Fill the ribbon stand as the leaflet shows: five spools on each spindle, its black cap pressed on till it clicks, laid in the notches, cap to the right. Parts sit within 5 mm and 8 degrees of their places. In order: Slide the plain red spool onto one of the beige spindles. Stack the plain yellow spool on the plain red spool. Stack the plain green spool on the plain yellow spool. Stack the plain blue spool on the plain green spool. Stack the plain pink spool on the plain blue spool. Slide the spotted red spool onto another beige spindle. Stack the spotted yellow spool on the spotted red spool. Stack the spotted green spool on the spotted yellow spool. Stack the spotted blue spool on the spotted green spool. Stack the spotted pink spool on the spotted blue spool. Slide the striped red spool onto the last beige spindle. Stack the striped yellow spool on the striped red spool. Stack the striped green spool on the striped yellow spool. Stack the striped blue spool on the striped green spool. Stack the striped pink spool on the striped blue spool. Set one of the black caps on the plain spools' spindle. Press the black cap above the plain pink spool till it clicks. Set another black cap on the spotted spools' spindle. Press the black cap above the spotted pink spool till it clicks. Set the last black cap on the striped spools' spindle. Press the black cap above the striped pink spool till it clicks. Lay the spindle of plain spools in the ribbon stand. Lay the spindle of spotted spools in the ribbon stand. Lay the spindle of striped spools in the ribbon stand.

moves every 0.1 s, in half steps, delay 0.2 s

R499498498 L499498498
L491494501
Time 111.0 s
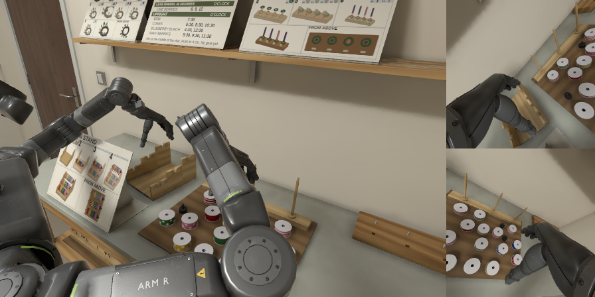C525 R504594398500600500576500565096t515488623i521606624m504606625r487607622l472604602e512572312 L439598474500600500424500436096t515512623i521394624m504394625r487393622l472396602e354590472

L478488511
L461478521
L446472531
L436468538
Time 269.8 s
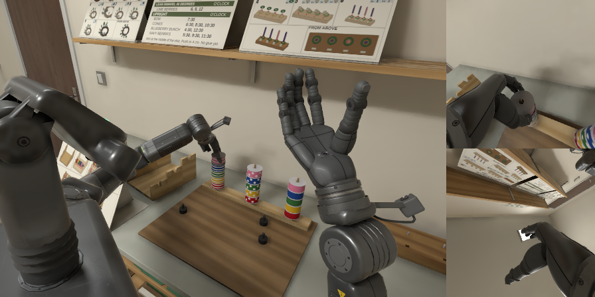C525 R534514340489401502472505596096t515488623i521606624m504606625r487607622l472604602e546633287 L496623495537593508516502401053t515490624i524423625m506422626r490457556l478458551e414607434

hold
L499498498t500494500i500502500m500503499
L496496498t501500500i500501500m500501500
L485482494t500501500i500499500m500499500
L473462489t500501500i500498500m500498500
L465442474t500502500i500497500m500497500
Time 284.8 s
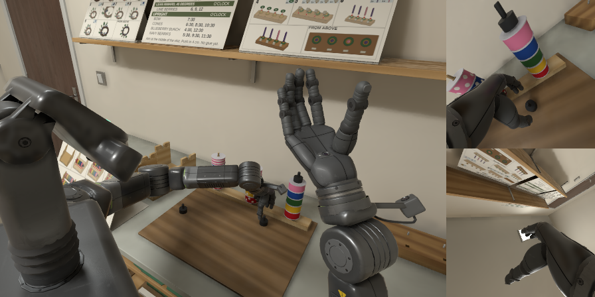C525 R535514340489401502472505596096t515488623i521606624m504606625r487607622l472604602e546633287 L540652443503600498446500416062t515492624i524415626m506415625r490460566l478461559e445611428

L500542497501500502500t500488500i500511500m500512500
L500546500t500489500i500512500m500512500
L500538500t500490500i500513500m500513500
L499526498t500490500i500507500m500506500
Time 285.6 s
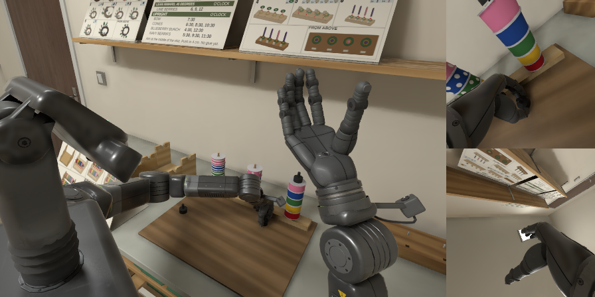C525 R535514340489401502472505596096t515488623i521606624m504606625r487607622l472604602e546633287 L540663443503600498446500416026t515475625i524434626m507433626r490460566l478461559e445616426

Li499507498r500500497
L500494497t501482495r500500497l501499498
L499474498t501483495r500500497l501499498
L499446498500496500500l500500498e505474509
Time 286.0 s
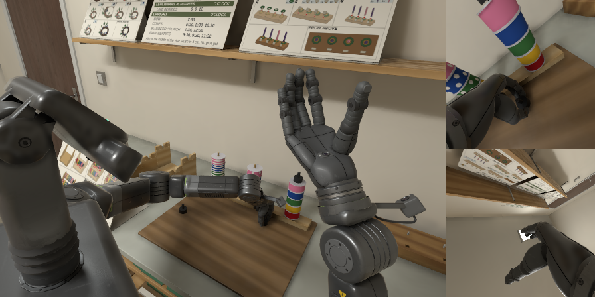C525 R535514340489401502472505596096t515488623i521606624m504606625r487607622l472604602e546633287 L540663443503600498446500416023t515474624i523436625m506435625r490460563l479461556e445616426

L498412501500492500500t501484496r500500497l500500498e508460512
L498388504500490500500e512452511
L494380515500490500500t501485496r500499497l500499498e513448510
L489380527500490500500t501484495l500499498e509444511
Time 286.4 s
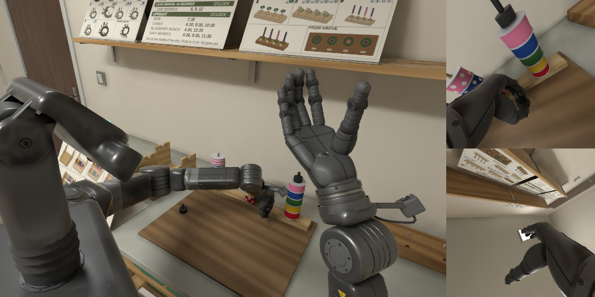C525 R535514340489401502472505596096t515488623i521606624m504606625r487607622l472604602e546633287 L540651443503600498449500414023t515474624i523436625m506435625r490460559l479460554e446612427

L484384540500490500500t500485496
L482386547500490500500i499506498m500508497r499499499l500499499
L480392554500490500500
L478396561500490500500
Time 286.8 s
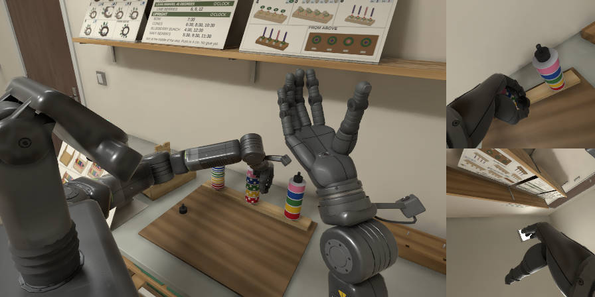C525 R535514340489401502472505596096t515488623i521606624m504606625r487607622l472604602e546633287 L538627450503600498455500411023t515474624i523436625m506435625r490459557l478459552e448601430

L476404568500490500500r500499499l500500499
L473418570501490502500
L476452562
L480482548502496499500
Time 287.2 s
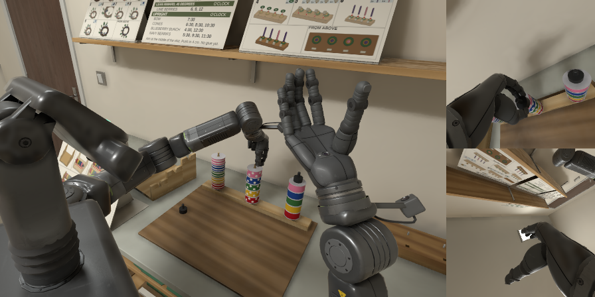C525 R535514340489401502472505596096t515488623i521606624m504606625r487607622l472604602e546633287 L533607463503600498462499408023t515474624i523436625m506435625r490458556l478458551e449590430

L489500527502498499500t501483495i499507498m500509496r500499500
Lt501484496m500508497
hold
hold
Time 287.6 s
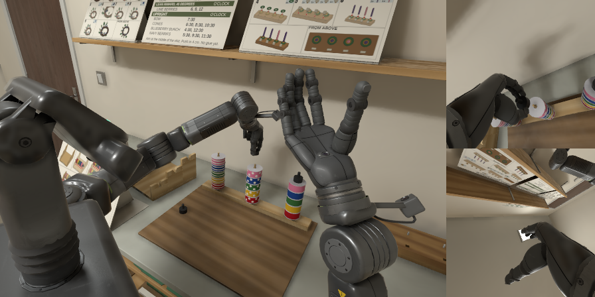C525 R535514340489401502472505596096t515488623i521606624m504606625r487607622l472604602e546633287 L530604472503600498464500407023t515474624i523436625m506435625r490457556l478458551e449587431

hold
hold
hold
hold
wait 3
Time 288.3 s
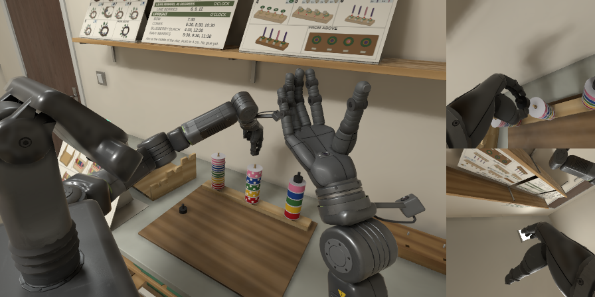C525 R535514340489401502472505596096t515488623i521606624m504606625r487607622l472604602e546633287 L530604472503600499464500407023t515474624i523436625m506435625r490457556l478458551e449587431

L503516495501500504500
L508536494501500507500e510506497
L509548492
L505540496
L500528497
L499512498
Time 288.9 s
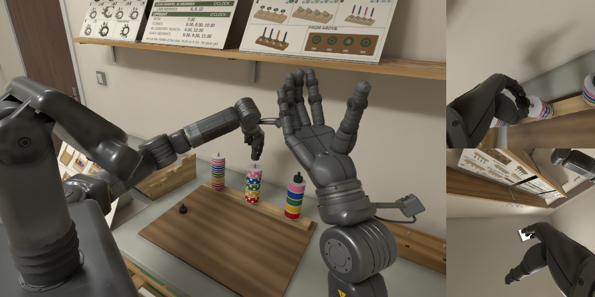C525 R535514340489401502472505596096t515488623i521606624m504606625r487607622l472604602e546633287 L531610471500600499464499407023t515474624i523436625m506435625r490457556l478458551e450588430

L497506497
L497504497
L500508497
L500508497
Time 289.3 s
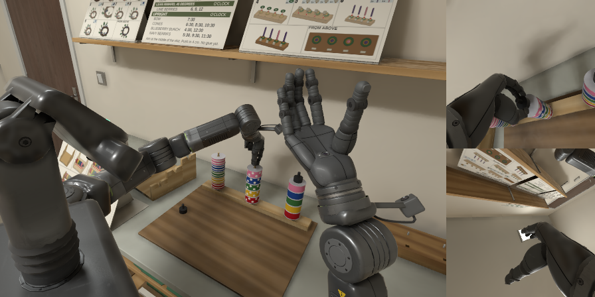C525 R535514340489401502472505596096t515488623i521606624m504606625r487607622l472604602e546633287 L532614471500600499464499407023t515474624i523436625m506435625r490457556l478458551e449591430

L500506497
hold
hold
hold
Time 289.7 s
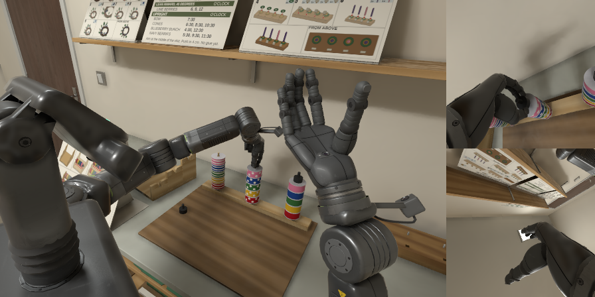C525 R535514340489401502472505596096t515488623i521606624m504606625r487607622l472604602e546633287 L532616471500600499464499407023t515474624i523436625m506435625r490457556l478458551e449592430

L497500497t500492498i500503499m500504498
L497502497t500499500i500501500m500501500
L499504498t500501500i500499500m500499500
Lt500501500i500498500m500498500
Lt500502500i500497500m500498500
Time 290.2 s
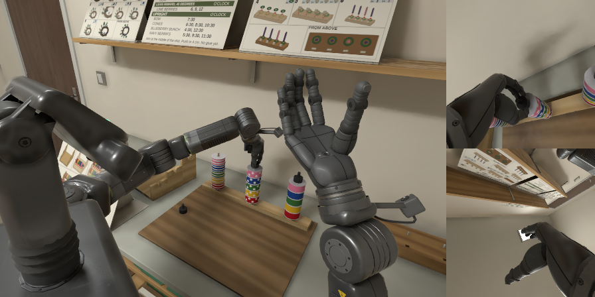C525 R535514340489401502472505596096t515488623i521606624m504606625r487607622l472604602e546633287 L531617471500600499464499407025t515475624i524435625m506434625r490457556l478458551e449592431

L499494496t500502500i500497500m500497500
L499478496t500508500i500491500m500491500r500502503l500501503
L499458496t500506500r500501503
L496448493i500493500r500502506l501502506
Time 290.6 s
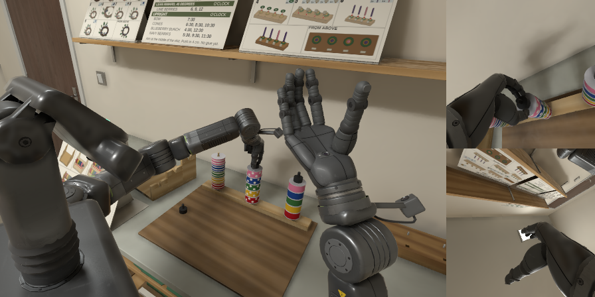C525 R535514340489401502472505596096t515488623i521606624m504606625r487607622l472604602e546633287 L532617471500600499464499407031t515477624i524432625m506431625r490457556l478458551e449592431

L488450486l501501503
L478468474
L472484466r500500502l500500502
L477500473r500500502
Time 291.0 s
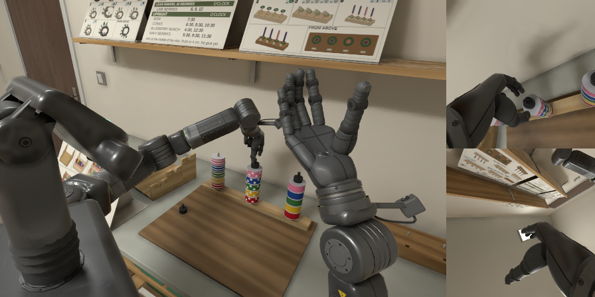C525 R535514340489401502472505596096t515488623i521606624m504606625r487607622l472604602e546633287 L530608469500600499464499407044t514483624i524424625m506423625r490459562l478460556e449589430

L487506485r500500502
L496510493r500500502l500500502
L499510496
L499510496
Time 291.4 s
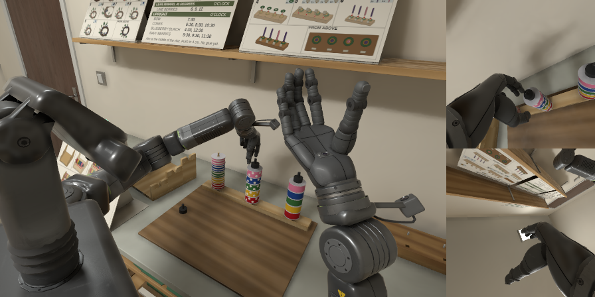C525 R534514340489401502472505596096t515488623i521606624m504606625r487607622l472604602e546633287 L526609465500600499464499407045t514483624i524424625m506423625r490459564l478460558e445590432

L499512496r500501501l501500501
L499518498
L499522498i500499501
L499524498
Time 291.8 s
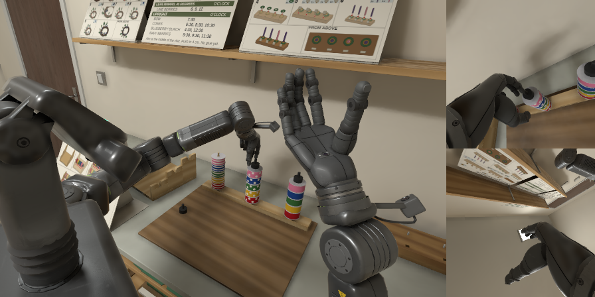C525 R534514340489401502472504596096t515488623i521606624m504606625r487607622l472604602e546633287 L527610465501600500464500407044t514483624i524424625m506423625r490460566l479461560e444591432

Le498500501
hold
hold
hold
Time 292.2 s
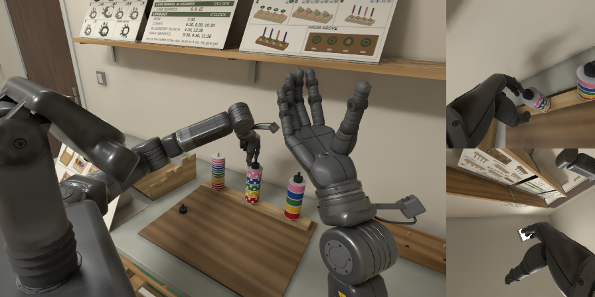C525 R534514339489401502472504596096t515488623i521606624m504606625r487607622l472604602e546633287 L527610465502600501464502407044t514483624i523424625m506423625r490460566l479461560e444591432

L497508500t501503500i501496501m500497500
L499494498t501509500i501489501m500491500
L500486500i500488501
L496482498t500506500i500489500
L471486493i500498500
